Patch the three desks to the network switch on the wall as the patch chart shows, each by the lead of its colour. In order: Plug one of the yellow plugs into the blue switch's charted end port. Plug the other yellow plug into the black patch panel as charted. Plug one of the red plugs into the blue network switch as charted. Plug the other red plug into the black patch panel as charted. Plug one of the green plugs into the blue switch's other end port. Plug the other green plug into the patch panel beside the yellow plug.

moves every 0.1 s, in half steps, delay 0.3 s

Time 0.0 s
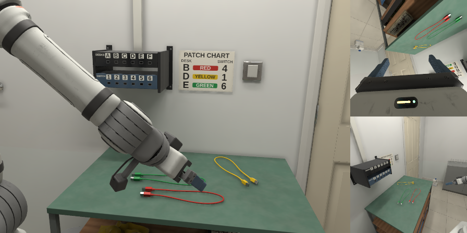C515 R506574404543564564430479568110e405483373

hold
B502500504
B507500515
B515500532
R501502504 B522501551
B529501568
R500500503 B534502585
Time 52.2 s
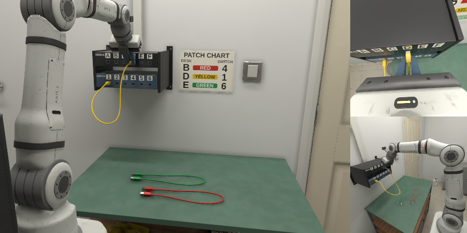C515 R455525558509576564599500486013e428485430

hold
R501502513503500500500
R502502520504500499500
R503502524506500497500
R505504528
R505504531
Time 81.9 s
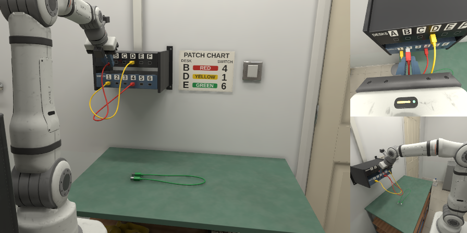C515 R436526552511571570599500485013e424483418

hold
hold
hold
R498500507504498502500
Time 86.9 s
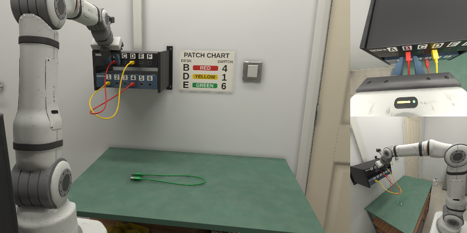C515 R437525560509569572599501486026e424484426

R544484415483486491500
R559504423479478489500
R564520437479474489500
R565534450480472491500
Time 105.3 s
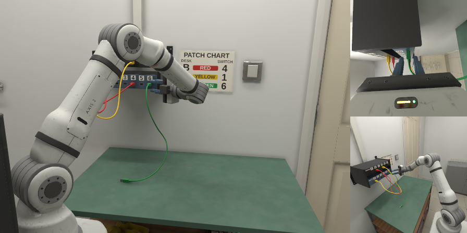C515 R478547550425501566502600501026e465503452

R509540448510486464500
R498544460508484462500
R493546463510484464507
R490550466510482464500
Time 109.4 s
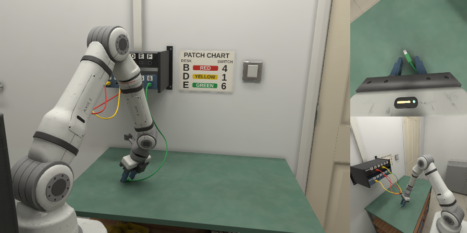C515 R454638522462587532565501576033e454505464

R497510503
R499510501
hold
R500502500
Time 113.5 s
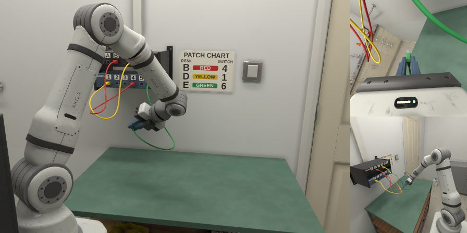C515 R461578520426547549566566536012e453493440

R521414513495518535500
R516414520493518534500
R510416526493518534500
R502420531490518534500
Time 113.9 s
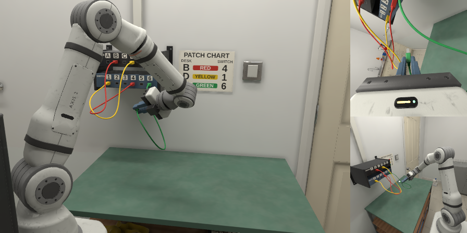C515 R465560521424530557552582525012e453491436

R496424537489516535500
R491426544489514535500
R488428549488512534500
R484432556488510534500
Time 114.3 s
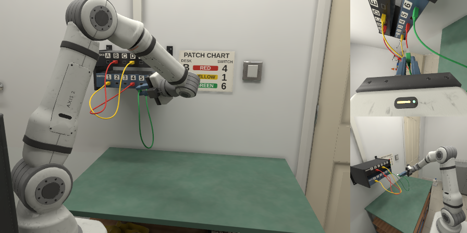C515 R467546526425518564536592515012e451490434

R484436562488508534500
R488450566491506528500
R492464565492504521500
R497478555495502513500
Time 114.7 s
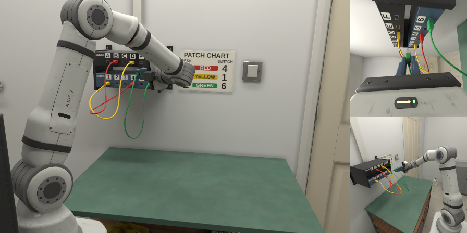C515 R463530538428505569511599504012e448490435

R500490541
R501496521
R500500508500502500500
hold
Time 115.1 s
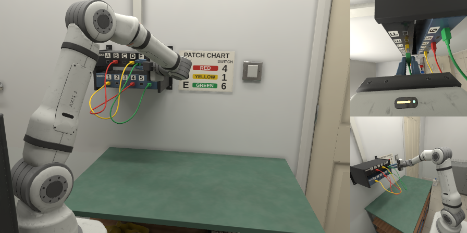C515 R462525550428500570500600500012e449492441

hold
hold
hold
hold
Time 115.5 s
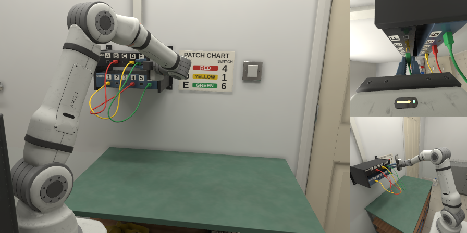C515 R462525551429500570500600500012e449492441

R504498507
R507498516
R504500519
R501500516501500501500
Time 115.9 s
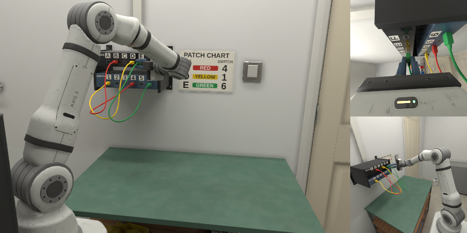C515 R462524551429500570500600500012e450492442

R498498513
R500500511
R500500511
R500500511
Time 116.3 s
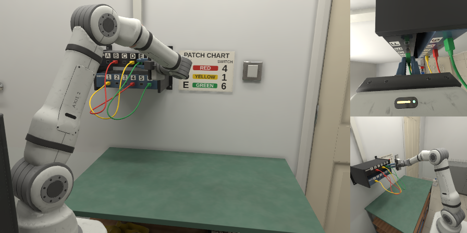C515 R463524554429500570500600500012e451494444

R500500511
hold
hold
R501500510500500500500
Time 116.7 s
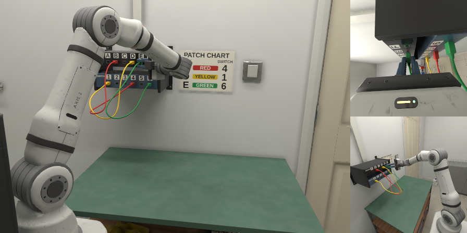C515 R463524556429500570500600500012e451494446

R502500514
R504500521
R503500524
R503500524
R502500523
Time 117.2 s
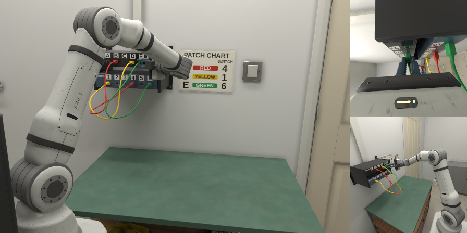C515 R463524557428500569500600500012e452495447

R502500523500506500500
R501500521500510500500
hold
hold
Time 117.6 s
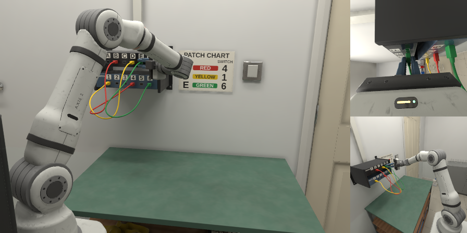C515 R463524558427500569500600500012e453496448

hold
hold
hold
R501500513501502501500
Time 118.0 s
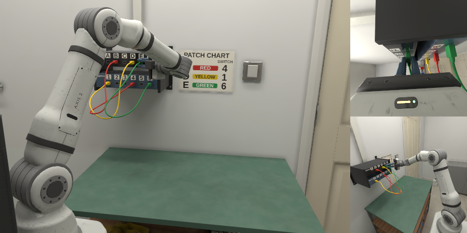C515 R463524558429501570500600500012e452495447

R501500507501498501500
R501500501
R499500499
R499500496
hold
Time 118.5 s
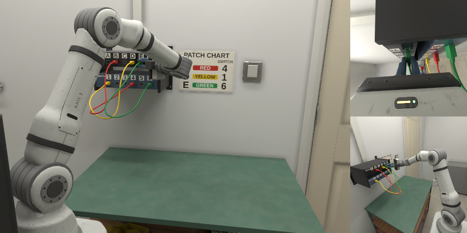C515 R463524558428500569500600500012e452495447

hold
hold
hold
R500500497
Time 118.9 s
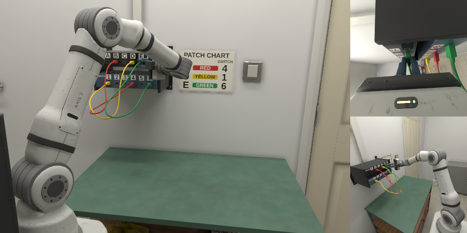C515 R463524558429499570500600500012e452495446

R500500500500498500514
hold
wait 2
R501498499
R509498492
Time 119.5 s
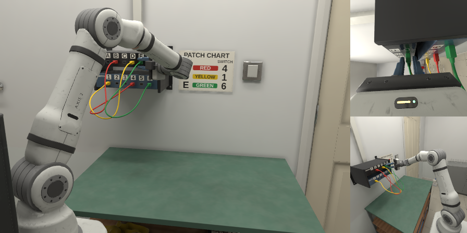C515 R463525558428499569500600500026e452495447

R516500482
R525500468
R531498457
R540496443
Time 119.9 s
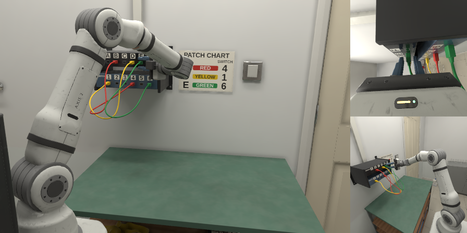C515 R464524557428499569500600500026e452495447

R546494435
R549492435499500499500
R547490439499500499534
R543488449
